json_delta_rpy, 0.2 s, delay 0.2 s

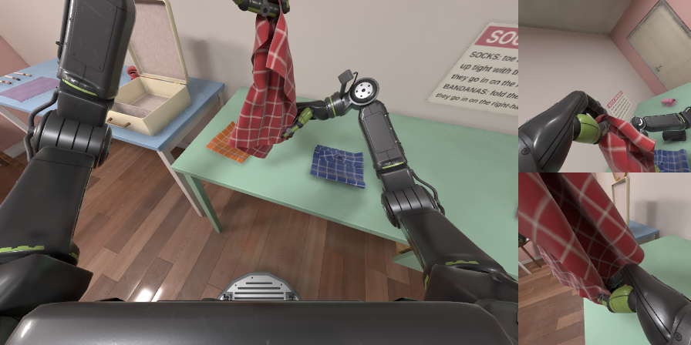R 513 -76 378, -48 60 -64, 78 62 0, 0, tips 16 45 124, 21 53 126, 4 53 127, -13 47 122, -27 49 110. L 493 -28 656, 13 -69 -71, -12 70 -70, 0, tips 16 -49 120, 19 -61 126, 3 -55 124, -13 -52 122, -28 -54 109. Base. Head 0 52. Camera 99 0 719, 61 0 -79, 0 -100 0

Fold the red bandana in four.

{"right": {"position": {"x": 2.1, "y": -2.5, "z": 0.7}, "rotation": {"roll": -1.0, "pitch": -0.5, "yaw": 0.0}}, "left": {"position": {"x": 0.6, "y": -0.4, "z": -5.2}}}
